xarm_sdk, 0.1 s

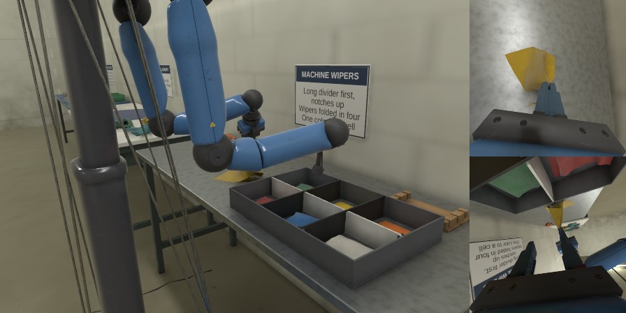R 464 -109 215, 23 88 -41, -97 25 0, 48. L 483 196 171, 26 50 -83, 96 -17 20, 2. Base. Camera -247 -909 512, 49 82 -29, 85 -52 -5
right.set_servo_cartesian([463.6, -108.6, 215.4, 179.9, 65.8, -104.8])
right.set_gripper_position(434)
left.set_servo_cartesian([483.3, 196.4, 170.7, 166.5, -31.7, 87.0])
left.set_gripper_position(22)
base.move(0.0, 0.0, 0.0)

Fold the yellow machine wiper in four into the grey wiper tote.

right.set_servo_cartesian([464.9, -94.4, 215.0, 180.6, 66.4, -104.8])
left.set_servo_cartesian([488.5, 192.7, 202.5, 163.3, -29.1, 85.7])
left.set_gripper_position(7)
